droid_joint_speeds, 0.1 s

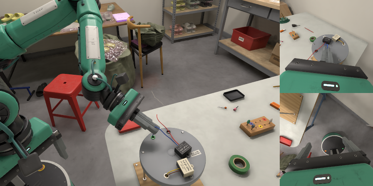R joints 98 8 -84 83 97 -98 76, 574 70 239, 0 0 -100, 0 -100 0, 110. L joints -56 129 42 113 25 -48 94, 715 321 209, 89 6 -44, 0 -99 -13, 0. Torso joints 572. Camera 870 20 607, -43 66 -62, 86 51 -5

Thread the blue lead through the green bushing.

[-0.02, 0.00, -0.01, 0.01, -0.01, 0.02, 0.00, 0.00, -0.03, 0.05, -0.09, -0.04, -0.11, 0.04, 0.14, 1.00, 0.013]
